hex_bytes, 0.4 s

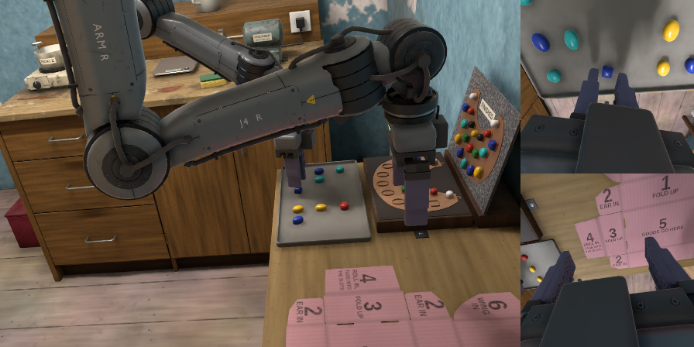R 157 408 630, 0 100 0, -7 0 -100, 94. L 5 568 998, 0 100 0, -34 0 -94, 24. Base. Camera 609, -6 48 88, 99 13 0

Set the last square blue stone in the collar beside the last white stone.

8008008008008008000007F77FE8AD800800800BE9800800800
